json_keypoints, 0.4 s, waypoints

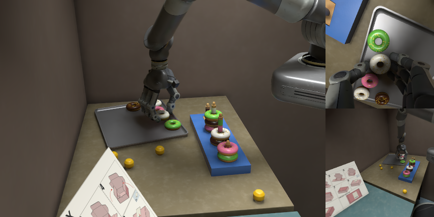R 582 136 49, 0 0 -100, 31 95 0, 54, tips 0 -39 176, 30 35 178, 0 38 179, -30 34 178. Camera -207 1144 629, 56 -72 -40, -80 -60 -3
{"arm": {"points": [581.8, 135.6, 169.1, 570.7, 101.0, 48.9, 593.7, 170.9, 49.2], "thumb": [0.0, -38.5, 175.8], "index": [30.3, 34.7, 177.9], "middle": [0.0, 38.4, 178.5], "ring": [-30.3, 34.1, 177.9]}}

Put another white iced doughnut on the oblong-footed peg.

{"arm": {"points": [514.6, 100.3, 221.1, 503.7, 73.1, 101.1, 526.4, 126.8, 101.0], "thumb": [0.0, -35.3, 175.1], "index": [30.3, 34.4, 177.9], "middle": [0.0, 33.5, 177.5], "ring": [-30.3, 33.3, 177.9]}}
